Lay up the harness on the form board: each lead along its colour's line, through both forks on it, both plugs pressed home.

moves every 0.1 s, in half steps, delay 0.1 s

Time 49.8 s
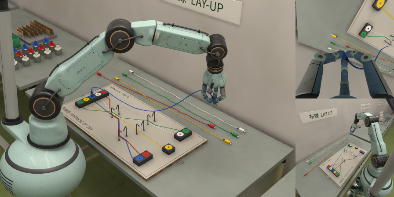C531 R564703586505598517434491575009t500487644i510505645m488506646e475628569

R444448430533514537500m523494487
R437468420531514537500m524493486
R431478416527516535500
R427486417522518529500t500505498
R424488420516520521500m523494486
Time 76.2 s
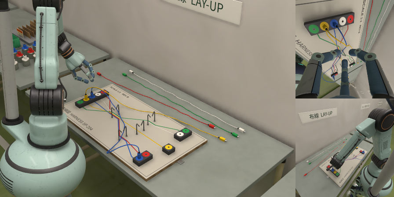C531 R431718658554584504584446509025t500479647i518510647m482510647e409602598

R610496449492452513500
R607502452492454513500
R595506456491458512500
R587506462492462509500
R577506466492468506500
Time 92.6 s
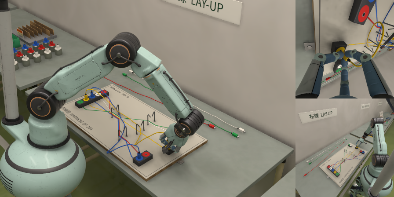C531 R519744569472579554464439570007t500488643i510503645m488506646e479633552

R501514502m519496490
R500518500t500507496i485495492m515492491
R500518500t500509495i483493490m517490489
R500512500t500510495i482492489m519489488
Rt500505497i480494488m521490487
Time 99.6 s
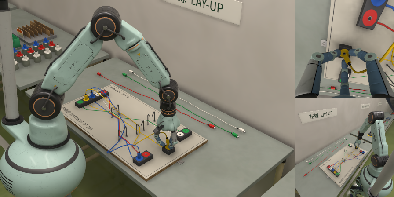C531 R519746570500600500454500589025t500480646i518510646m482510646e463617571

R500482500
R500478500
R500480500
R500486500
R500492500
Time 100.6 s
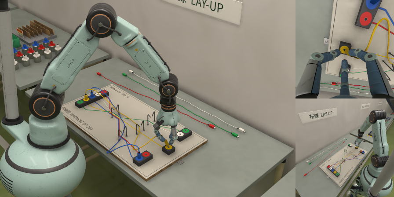C531 R519740570500600500454500589026t500479646i518510646m482510646e460614571

hold
hold
hold
hold
hold
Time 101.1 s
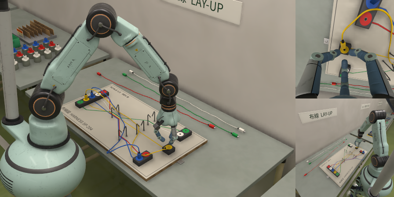C531 R519740570500600500454500589026t500479646i518510646m482510646e460614571

hold
hold
hold
hold
R502500499500504500500
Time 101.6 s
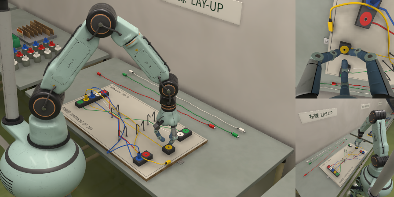C531 R519740570500600500454500589026t500479646i518510646m482510646e460614571

R500498497498510501500
R499498496498520501500
R499498496500530500500
R498498491497540500500
R497496490497550500500
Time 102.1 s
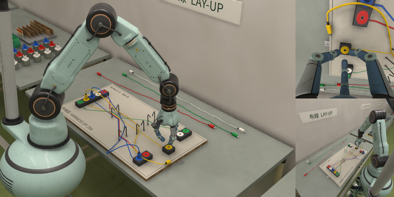C531 R518740569500600499468501595026t500479646i518510646m482510646e460614571

R499496488497562500500
R499494486497572500500
R498494484496578501500
R497494482496584501500
R498494484497586502500
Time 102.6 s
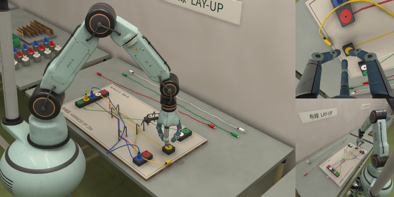C531 R518739565498600496528504596026t500479646i518510646m482510646e459614570

R498494484498584504500
R497494482498584504500
R497494482498588504500
R497496482498586504500
R497498482498586504500
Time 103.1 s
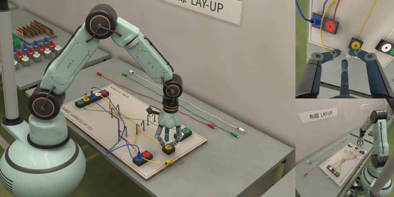C531 R517737560492600497589508545026t500479646i518510646m482510646e460614568

R497500482500584503500
R498502481500586503500
R498506481501586504500
R497510482502586503500
R495510484502586503500
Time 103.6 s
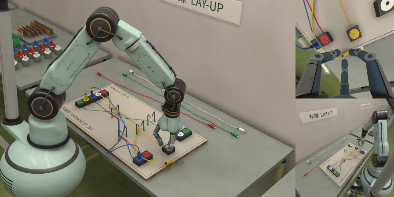C531 R516737556488599504593512466026t500479646i518510646m482510646e462615563

R495510484502586503500
R497510482504586502500
R495510481504586502500
R494510482503584500500
R495510484504584499500
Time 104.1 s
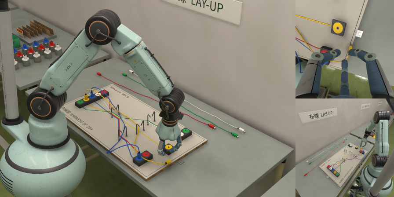C531 R515740551494599515538516409026t500479646i518510646m482510646e462616558

R496508485504580499500
R496508485503574500500
R496508488502564499500
R496506491502556499500
R497504492502544499500
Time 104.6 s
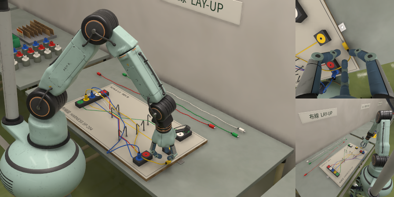C531 R515743547506598518468519407026t500479646i518510646m482510646e460614555

R498504494502534499500
R499502496502522499500
R500502497500512500500
R500500500500506500500
R500500500
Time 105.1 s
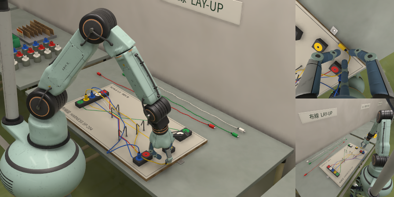C531 R515743546512598517443521420026t500479646i518510646m482510646e459613555

hold
hold
hold
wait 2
R501508502500502500500
R502518503500506500500
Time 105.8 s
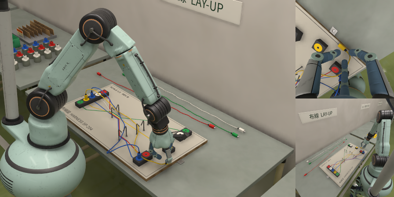C531 R515744546512598517442521421026t500479646i518510646m482510646e459613555

R503528508500510500500
R507536510500510500500
R505534506500506500500
R504524505500504500500
R504514505
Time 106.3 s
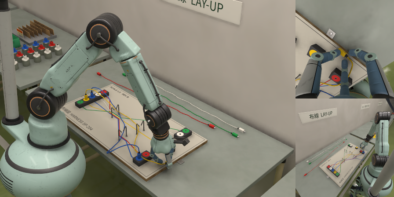C531 R516751548513598516437521425026t500479646i518510646m482510646e464617555

R505508506
R505508506t500500501
R505506506
R504506505t500498502
Rt500497502
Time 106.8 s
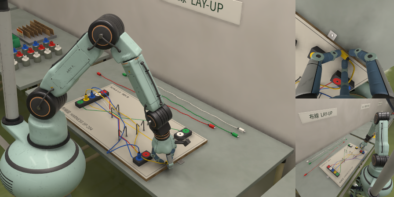C531 R517753549514598516436521426024t500481645i518510646m482510646e465618555

Rt500496502
Rt500496502
Rt500496502
Rt500496502
Rt500496502
Rt500498501i496498500m504498500
Rt500499500
Rt500501500i496498500
Ri496498500m504498500
Rt500499500i496498500m504498500
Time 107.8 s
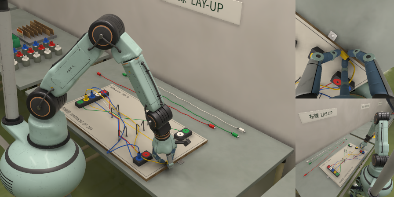C531 R517753549514598516436521426020t500480646i515508646m485508646e466619556

Rt500499500i496498500m504498500
Ri500500499m504498500
Rt500504499i495497497m504498498
Rt500506498i493496496m506497496
R498498501
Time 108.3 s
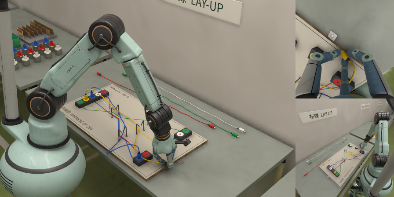C531 R517753549514598516436521426017t500479646i513507647m488507647e466619556

R498490501
R500478500i493496497m506497497
R500468500t500503499i491497496m508497496
R500470500t500503499i490497495m510497495
R500480500t500504499i489497495m511496495
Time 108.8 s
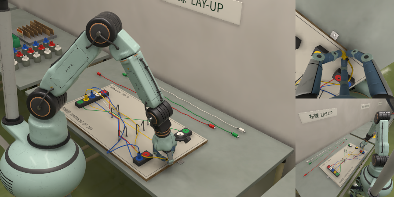C531 R517748549513598516436521426012t500484645i512505646m488505646e463616556

Ri488496494m512496494
R500498500t500505498i487496493m513496493
Ri486496493m514495493
Rm514496493
hold
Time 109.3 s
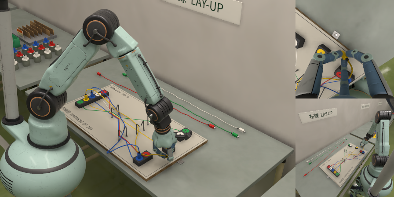C531 R517746549513598516436520426011t500485645i511505646m489505645e461615557

Ri485496493
Rt500506497i483496491m516495491
R501496502498502501500t500509495i480494488m520493488
R501492504496504505500i479493488
R502484509493506510500t500508496i479493487m521493487
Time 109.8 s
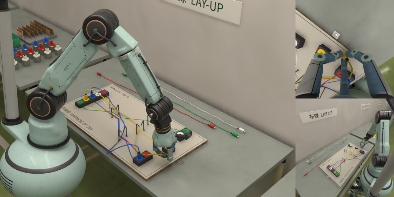C531 R517745550512598515435519427009t500487643i511505646m489505645e461615557

R504476512486510515500t500506497
R506468518481514522500m522493487
R507462522478516527500i478494487m522494487
R508456527471520535500
R508456534467526540500
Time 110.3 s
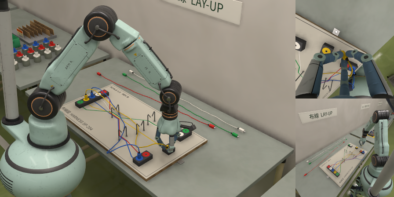C531 R518737553494600498426494434009t500487643i511505646m489505645e460614563

R511470544467526543500t500506498
R513490553473524543500t500505498
R510504553477522540500m523494486
R508512547481518535500i477494486
R505528534487514525500
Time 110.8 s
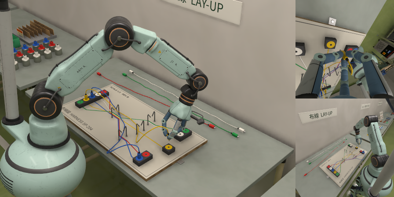C531 R519731565456586476424450458009t500487644i511505646m489505645e474627574

R503544520492510516500i478495487m522495487
R500540510
R500526503t500504498
R500512500500500500500
R500506500
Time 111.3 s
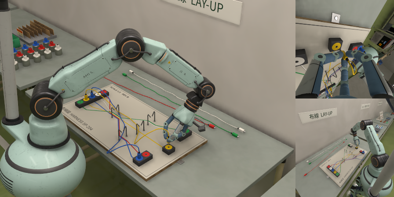C531 R520739569446580475428440466009t500487644i511505646m489505645e483640577

Ri477496487
Rt500503499
hold
Rm523496487
hold
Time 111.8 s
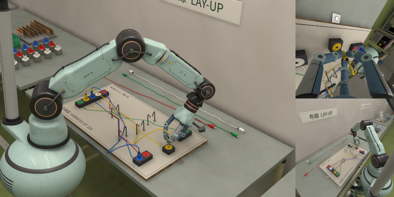C531 R520740569446580474428440466009t500487644i511506646m489505645e483641577

hold
R504506502
R507510502t500502499
R504512502501500502500
R501512502m523496486
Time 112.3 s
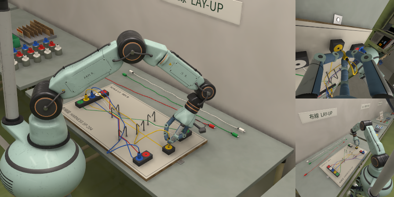C531 R521741570445580475428440466009t500487644i511506646m489506645e484642577

R498512501i477496486
R498512501
R498510501
R500508500
Rt500501500
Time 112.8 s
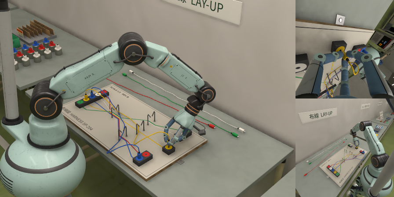C531 R520744570445580475428439466009t500487644i511506646m489506645e485644577

hold
R500504500
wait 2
R500512500i476495486
R500518500
R500520500
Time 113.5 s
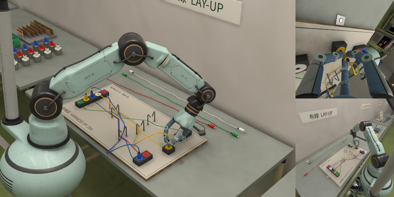C531 R520745570445580475428439466009t500488643i511507646m489507645e485644577

R500522500
Rt500507496i482486488m518486488
hold
hold
Rt500502499i481494489m520494490
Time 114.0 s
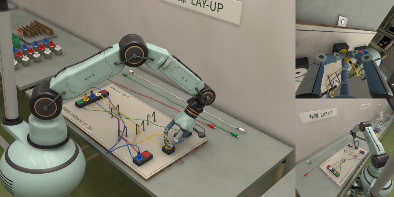C531 R520747570445580475428439466007t500491642i510507645m488507645e486646578

R499506498i480496489m520497490
Rt500501500m521497490
Ri495500500m506500500
Ri497499500m504499500
hold
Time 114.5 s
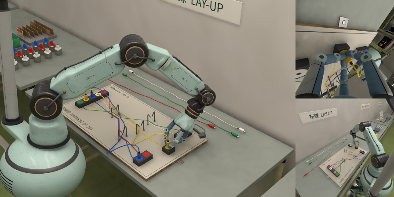C531 R521747570445580475428440466005t500493641i511504645m488504645e486646578

hold
Rt500499500i495498498
Rm506498498
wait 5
Ri496499499m505499499
hold
hold
Ri482493488m517494489
Rm519493488
hold
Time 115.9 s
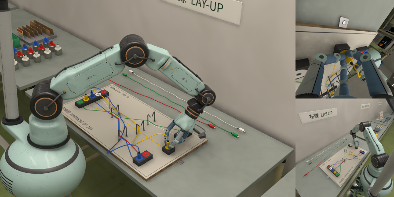C531 R521748570445580475428440466004t500493640i510503645m488503646e486646577

Ri483495490m518495490
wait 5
Ri491497495m509497495
Ri499500500m501500500
Rt500498500i502501500m498501500
Rt500496501i503502500m497502500
hold
hold
hold
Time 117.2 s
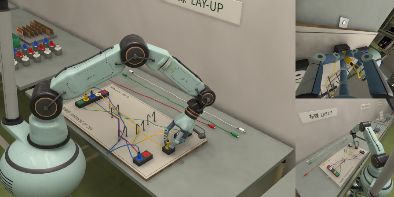C531 R520748570445580475428440466009t500491640i513504645m485504646e486646577

Rt500497501
R500500500
R500498500
R500498500500502497500t500497501
R499496498502502493500
R499492498506504488500
R496488498508508481500t500499501i502502500m498502500
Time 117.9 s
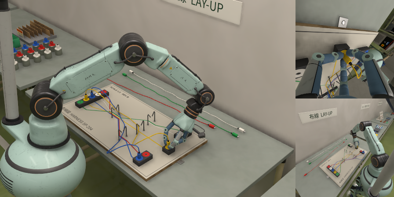C531 R520747570448582477426443466013t500487641i514505645m484505646e485644577

R493486498511512472500t500498503i503504501m498504500
R493480498514514462500t500496504i503504501
R493476498515516456500t500495504i502504501m499504501
R492476496513516455500t500495503
R492480496511514459500
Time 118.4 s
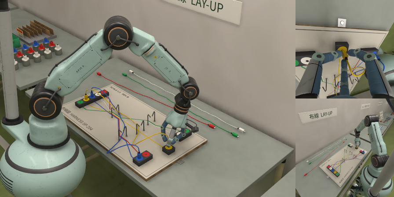C531 R519743570475597493408474471021t500483645i517509646m483509646e473626573

R495484496509512466500i501501500
R497488500505510476500
R500492500502506486500t500499500
R500498500501502492500
R500500500
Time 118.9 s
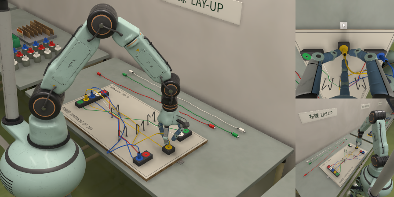C531 R519740569499600500402499478024t500480646i518510646m482510647e461615571

hold
R500500500500502500500
hold
hold
Rt500505500i495497500m505497499
Rt500509500i492495500m505497499
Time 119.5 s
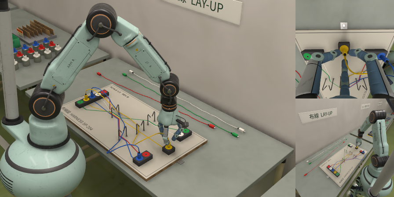C531 R519740569500600500402500479025t500480646i518510646m482510647e460614571

Rt500504500i496498500m505498500
Rt500505500i496498500m504498500
Ri497499500m504498500
Rt500502499i497498498m502498498
Rt500506497i492495496m507496496
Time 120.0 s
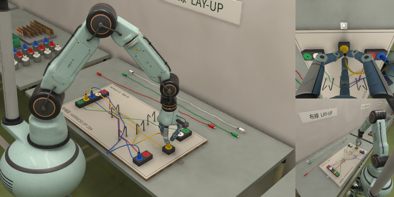C531 R519740569500600500402500479010t500488646i511507647m489507646e460614571

Rt500502499i498498499m502499499
Rt500505498i494497497m506497497
Rt500502499i496498498m505498498
hold
R501508502500498500500
R501514502
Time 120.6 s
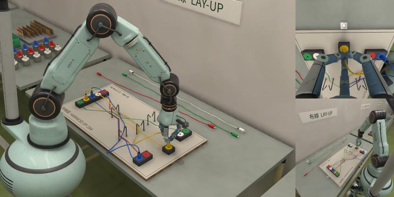C531 R519740569500600500402500479002t500492644i508504645m492504645e460614571

R501522502
R501530502500500500500t500503499i494498497m505498498
R500532500t500504499i493497497m506498498
R500530500t500505498i492497497m507497498
R500530500t500506497m508497497
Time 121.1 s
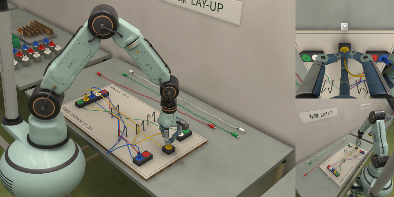C531 R519742569501600500402501479001t500491645i508503643m492503643e462615571

Rt500507497i491496497m509497497
Rt500508496i490496496m510496496
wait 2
R500520500
R500512500
R500504500
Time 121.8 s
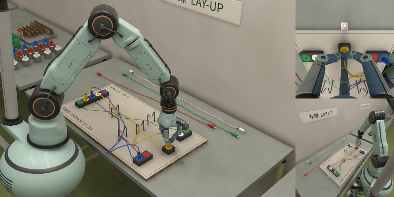C531 R519742570500600500402500478001t500491645i508502643m492503642e462616571

R500498500
R502498499
hold
R500500500t500506497i491496496m509496496
Rt500507496i490495495m510495495
Rt500506497i491497496m508497496
Rt500504498i493498497m506498497
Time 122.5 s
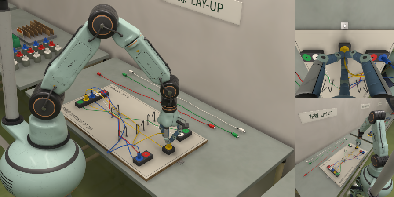C531 R519742570500600500402500479001t500491645i508503645m492503644e461615571

Rt500503499i495499498m505499498
Rt500497500i501502500m499502500
Rt500491501i508506502m492506502
Rt500489501i510507502m490507502
Rt500491501i510507502m491506502
Ri505503501m495503501
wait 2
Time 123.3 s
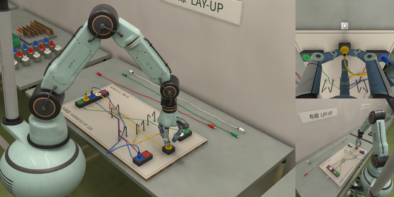C531 R519742570500600500402500479025t500479646i518510647m482510647e461615571

R506496501
R514490502
R524476505
R533454507
R531432514502498499500
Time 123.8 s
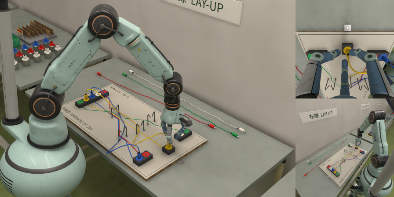C531 R523738570500600500402500479026t500479646i518510647m482510647e461615571

R521416527502492499500
R496420551500484497500
R466440581500472497500
R447462598500466497500
R441474605502464499500
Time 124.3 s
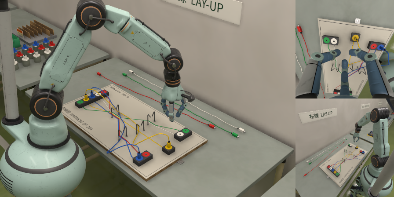C531 R522719584502600501407502463026t500479646i518510647m482510647e451609574

R439484609502462499500
R440496606503464498500
R440504606504464499500
R439510609504464499500
R439512609504464499500
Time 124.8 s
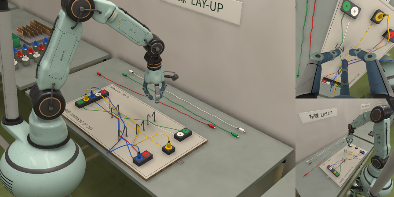C531 R504716614504600503426505433026t500479646i518510647m482510647e439604581

R441510608504464499500
R438512610504464499500
R438512610504464499500
R439512609504462499500
R439512609506462498500
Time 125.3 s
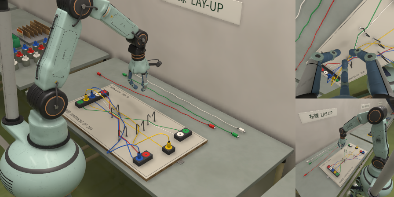C531 R487719643504600507452508412026t500479646i518510647m482510647e435605590

R439512609506464498500
R439512609504464499500
R439514609504464502500
R441514608506464501500
R441512610506462501500
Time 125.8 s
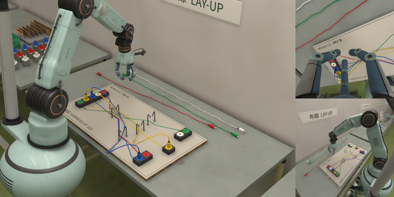C531 R470722672502599511486511402026t500479646i518510647m482510647e433609603

R441512608506464501500
R439514609506464501500
R439512609506464501500
R441514608504464502500
R441518608504462502500
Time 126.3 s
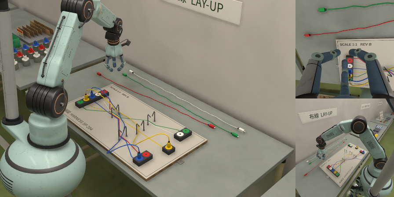C531 R453725701497599514520515403026t500479646i518510647m482510647e431619619

R441526608506462501500
R443536604506462501500
R447550598506462501500
R450562593507462502500
R457564583505466504500
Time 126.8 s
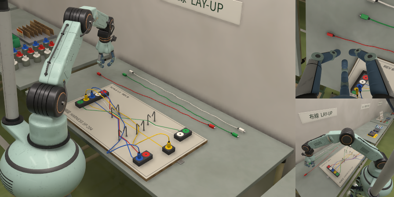C531 R436734729491598515553518417026t500479646i518510647m482510647e427639639

R469560561504474502500
R477550543504480502500
R487530525503488500500
R494516515503494500500
R498508507
